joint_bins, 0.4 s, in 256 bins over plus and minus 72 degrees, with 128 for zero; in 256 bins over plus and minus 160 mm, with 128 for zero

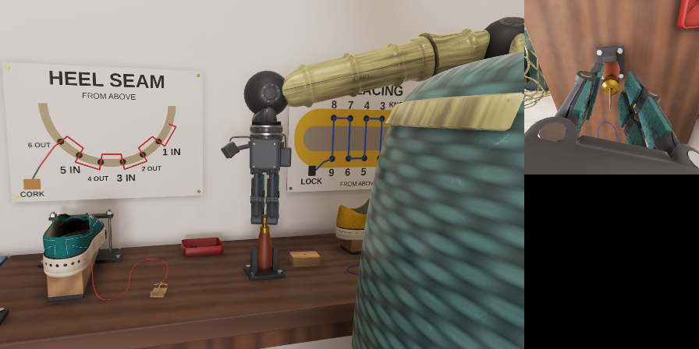R joints 124 20 73 111 119 76 14, 581 94 127, 1 -1 -100, 93 -36 1, 31. Torso joints 416. Camera -180 319 315, 95 -27 -14, -27 -96 2

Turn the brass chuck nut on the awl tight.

118 130 139 128 121 137 49 70 128
